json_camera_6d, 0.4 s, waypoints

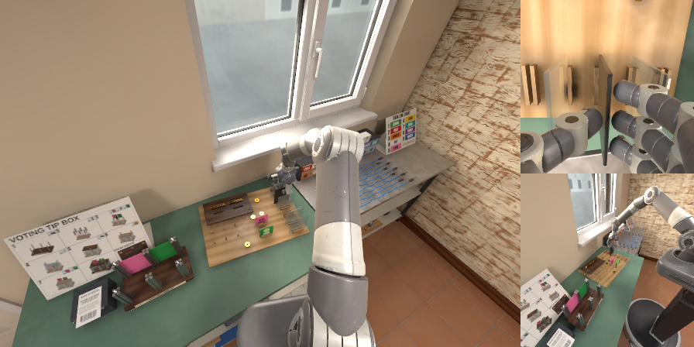R 124 80 1110, -4 64 77, -34 -73 59, 8, tips 0 -17 175, 30 14 178, 0 14 178, -30 14 178. Base. Camera 962, 0 -71 -70
{"arm": {"position": [0.124, 0.080, 1.110], "rotation": [-0.941, 0.238, -0.241, -0.337, -0.733, 0.591], "gripper": 0.008, "thumb": [0.000, -0.017, 0.175], "index": [0.030, 0.014, 0.178], "middle": [0.000, 0.014, 0.178], "ring": [-0.030, 0.014, 0.178]}, "base": [0.000, 0.000, 0.000]}

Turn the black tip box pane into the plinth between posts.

{"arm": {"position": [0.124, 0.080, 1.110], "rotation": [-0.941, 0.238, -0.241, -0.337, -0.733, 0.591], "gripper": 0.000, "thumb": [0.000, -0.011, 0.175], "index": [0.030, 0.008, 0.178], "middle": [0.000, 0.008, 0.178], "ring": [-0.030, 0.007, 0.178]}, "base": [0.000, 0.000, 0.000]}
